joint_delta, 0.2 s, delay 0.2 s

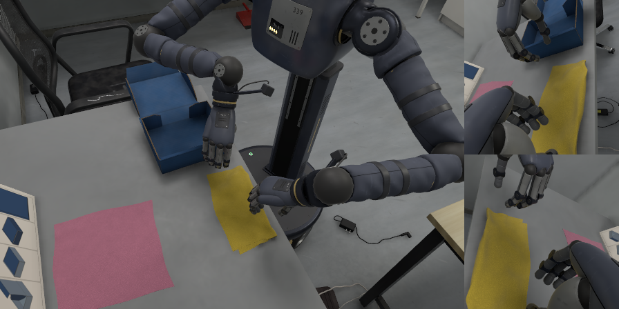R joints 62 17 -80 117 35 -82 56, 423 78 914, 1 0 -100, 80 60 0, 34, tips 15 23 124, 21 71 125, 4 71 125, -12 72 122, -27 74 109. L joints 32 63 -35 107 97 -72 -50, 448 265 909, -1 -1 -100, -20 98 0, 34, tips 15 -22 124, 21 -71 126, 4 -71 125, -12 -72 122, -28 -74 110. Torso joints 698. Base. Camera 861 469 1633, -49 -41 -77, -69 72 6

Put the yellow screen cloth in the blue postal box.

R501502504491512514485506t500497500i500503500m500503500r500503500l500503500 L504495498495504490486506t500503500i500496499m500497500r500497500l501497500 B500500500
